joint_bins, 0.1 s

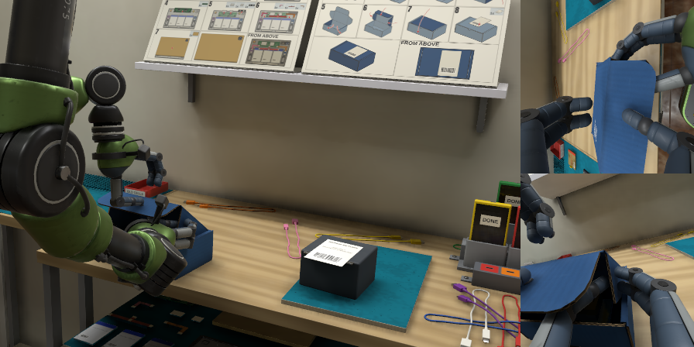R joints -11 -22 79 120 -54 -32, 431 -60 923, 95 28 -12, 26 -95 -16, 7, tips 0 -5 142, 12 18 146, -12 21 146. L joints -34 -10 116 10 -104 33, 415 2 979, 59 -17 -79, -81 -5 -59, 36, tips 0 27 130, 12 -26 130, -12 -26 130. Torso joints 774. Base. Camera -382 -788 1308, 81 53 -24, 56 -83 5

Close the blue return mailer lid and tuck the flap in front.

128 128 128 128 128 128 14 128 128 128 128 128 128 128 128 128 128 128 128 128 128 128 73 128 128 128 128 128 128 128 128 128 128 128 128 128
